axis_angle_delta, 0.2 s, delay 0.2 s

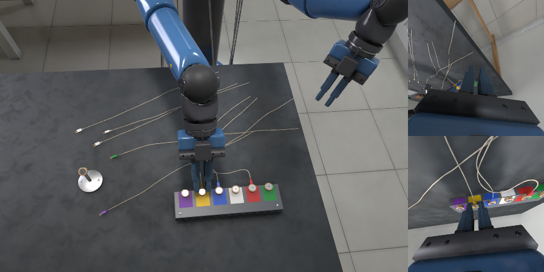R 683 30 43, 64 9 -76, -15 99 0, 15. L 476 306 114, 34 -26 -91, 59 81 -1, 14. Camera 916 14 691, -48 2 -88, -5 100 5

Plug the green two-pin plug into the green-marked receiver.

right position: -1.7 -2.1 1.5; rotation: 0.03 0.03 -1.00 6.6
left position: -0.1 0.0 0.0
